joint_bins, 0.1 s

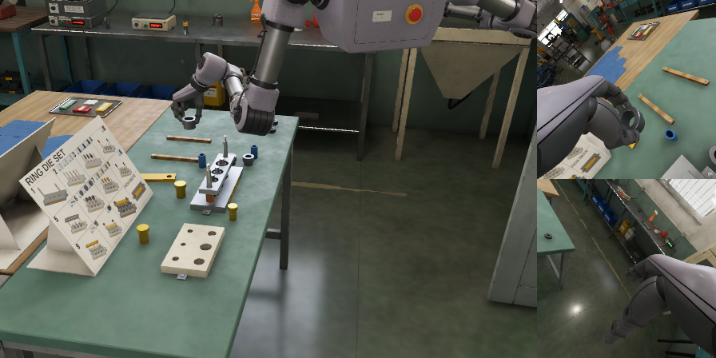R joints -12 69 127 43 -63 40, 448 -425 376, 0 0 -100, 100 0 0, 96, tips 15 -12 123, 26 105 124, 5 106 125, -16 106 122, -40 102 103. L joints -6 16 106 -12 -75 51, 427 419 197, 0 0 -100, -71 -71 0, 42, tips 15 -19 124, 23 -75 126, 5 -75 125, -12 -43 56, -28 -40 51. Torso joints 673. Base. Camera -1203 717 869, 82 -30 -48, -33 -94 2

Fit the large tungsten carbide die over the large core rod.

128 127 128 128 127 128 255 128 128 128 128 128 128 128 128 128 128 128 128 128 128 128 128 129 128 128 128 128 71 128 128 128 128 128 128 128 128 128 128 128 128 128 128 128 128 127 106 137
